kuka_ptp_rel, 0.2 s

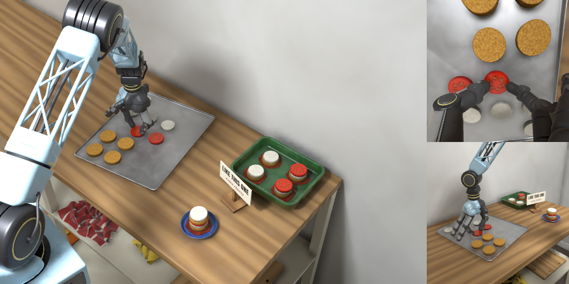R joints -27 58 13 87 -18 36 -50, 664 445 894, 0 1 -100, -16 99 1, 30, tips 0 -27 176, 30 119 162, 0 26 178, -30 119 162. Torso joints 641. Base. Camera -40 -786 2195, 46 54 -70, 76 -64 1

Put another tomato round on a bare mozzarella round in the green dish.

PTP_REL {A1 0.38, A2 -1.44, A3 0.36, A4 0.49, A5 0.20, A6 0.95, A7 -0.24}
GRIP(13.5)
SET_index({index_x 0.0, index_y -4.8, index_z 3.9})
SET_ring({ring_x 0.0, ring_y -4.8, ring_z 3.9})
